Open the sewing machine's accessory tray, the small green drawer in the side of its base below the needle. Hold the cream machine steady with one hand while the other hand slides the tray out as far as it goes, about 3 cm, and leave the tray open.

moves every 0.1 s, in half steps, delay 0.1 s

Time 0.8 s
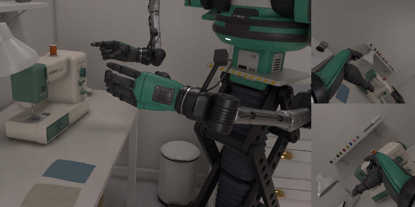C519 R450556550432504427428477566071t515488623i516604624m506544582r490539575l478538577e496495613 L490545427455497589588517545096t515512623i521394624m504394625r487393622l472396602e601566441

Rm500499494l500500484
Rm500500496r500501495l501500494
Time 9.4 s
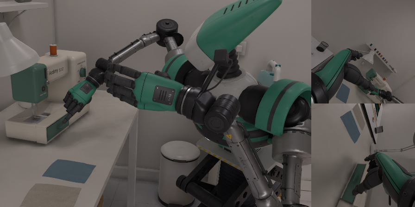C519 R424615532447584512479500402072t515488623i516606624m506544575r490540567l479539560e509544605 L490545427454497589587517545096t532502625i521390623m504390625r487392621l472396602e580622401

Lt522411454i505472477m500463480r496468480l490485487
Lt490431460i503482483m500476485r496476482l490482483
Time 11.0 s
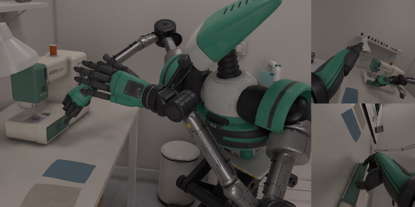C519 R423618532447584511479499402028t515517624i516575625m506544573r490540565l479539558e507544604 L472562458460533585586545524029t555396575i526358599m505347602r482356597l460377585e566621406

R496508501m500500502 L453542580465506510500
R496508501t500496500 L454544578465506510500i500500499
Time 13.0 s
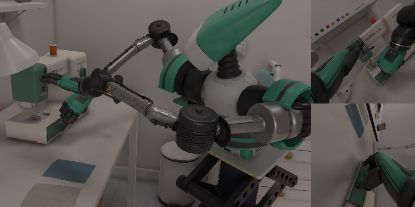C519 R420625534447584512478499402040t515509624i515584625m506544574r490540566l479539560e502545604 L424594511452582531569557455028t555396575i526360601m505347602r482356597l460377585e527578431

L496498501
L489498503
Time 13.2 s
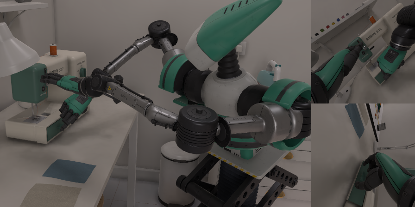C519 R419626534447584512478499402040t515509624i515584625m506544574r490540566l479539560e502546604 L424594511452582532569557455028t555396575i526360601m505347602r482356597l460377585e527578431

L482498503
L482498503
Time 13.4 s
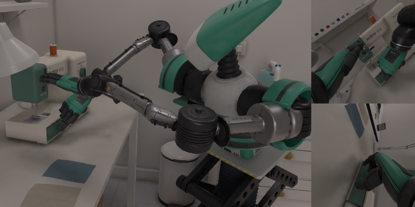C519 R419625534447584512478499402040t515509624i515584625m506544574r490540566l479539560e502546604 L422594511452582532569557455028t555396575i526360601m505347602r482356597l460377585e526578433

L485498501
L489498503
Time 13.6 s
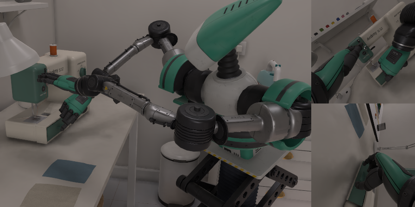C519 R419625534447584512478499402040t515509624i515584625m506544574r490540566l479539560e502546604 L420594512452582532569557455028t555396575i526360601m505347602r482356597l460377585e526578434

hold
hold
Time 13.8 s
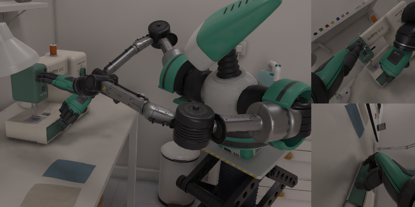C519 R419625534447584512478499402040t515509624i515584625m506544574r490540566l479539560e502546604 L419593512452582532569557455028t555396575i526360601m505347602r482356597l460377585e526578435

L500500500
hold
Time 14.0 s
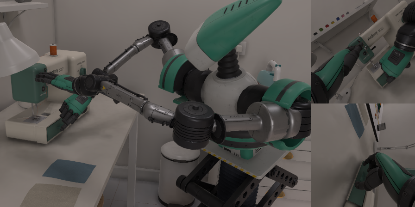C519 R419625534447584512478499402040t515509624i515584625m506544574r490540566l479539560e502546604 L419593512452582532569557455028t555396575i526360601m505347602r482356597l460377585e526578435

hold
R493504502t500502500i501499500
R484510505t500503500i501497500 L499498502
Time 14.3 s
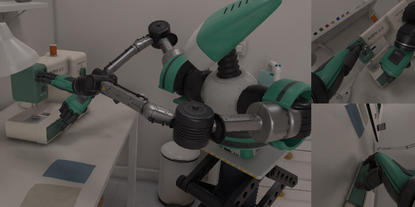C519 R419625534447584512478499402040t515509624i515584625m506544574r490540566l479539560e502546604 L419594512452582532569557455028t555396575i526360601m505347602r482356597l460377585e526578435

R479510506500502500500t500505500i501496500r500500499
R477508505t500502500i500498500r500500499
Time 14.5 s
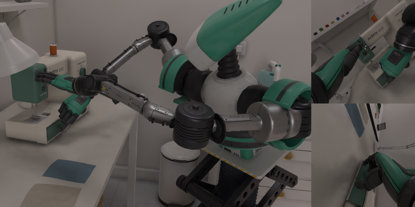C519 R417627534447584512478499402037t515511624i515582625m506544574r490540566l479539560e500547603 L419593512452582532569557455028t555396575i526360601m505347602r482356597l460377585e525578436

R482504503t500504500i500496500m500500499 L500500500
R488502505502500501500t500501500m501500500r500500501 L498500499
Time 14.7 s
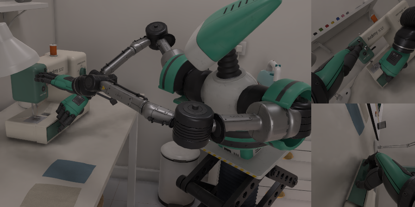C519 R415628535447584512477499403034t515513624i516580625m506544574r490540566l479539560e498548603 L419593512452582532569557455028t555396575i526360601m505347602r482356597l460377585e525578436

R493500502t500507500i500492500m501500500
R495500503t500511500i500488500m500500501
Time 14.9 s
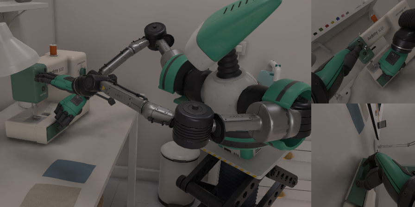C519 R414628535447584513477500403031t515514624i516578625m506544574r490540566l479539560e498548603 L419594512452582532569557455028t555396575i526360601m505347602r482356597l460377585e525578436

R497498501t500511500
Rt500503500i500495500 L500498500
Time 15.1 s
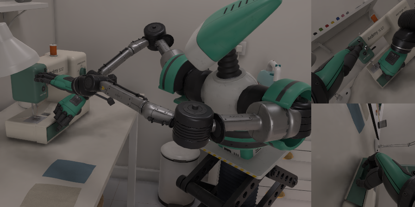C519 R413628535447584513477500403021t515521624i515571626m507544574r490540567l479539560e498548603 L419594512452582532569557455028t555396575i526360601m505347602r482356597l460377585e525578436

Rt500499500r500500499 L497498501
Rt501507498i501490497m500500498r500500498l500500499
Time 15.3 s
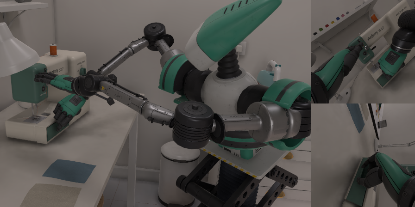C519 R413628535447584513477500403020t515522625i515571626m506544575r490540567l479539560e498548603 L418593512452582532569557455028t555396575i526360601m505347602r482356597l460377585e525578436

Rt501515496i502483495m500500497r500500497l501500497 Lm499499499
Rt501519495i502479494m500500497r500500497
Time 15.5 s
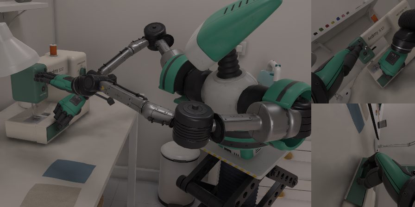C519 R413628535447584513477500403019t515523624i516570625m506544574r490540565l478539559e498548603 L418593512452582532568558455028t555396575i526360601m505348603r482356597l460377585e525578436

Rm500500497r500500497l501501497 L500500500
R502500501t501518495m500500497r500500497l501501497
